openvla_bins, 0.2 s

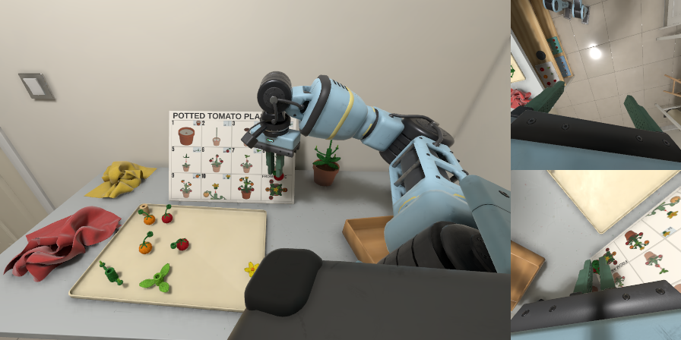R 53 2 562, 6 78 62, -85 -28 44, 13. L -414 173 -178, 0 85 53, -50 46 -73, 110. Base. Head -60 32. Camera 465, 0 -85 -53

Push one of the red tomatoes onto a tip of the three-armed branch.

163 115 135 128 137 135 1 128 128 128 128 128 128 255 128 128 128 128 128
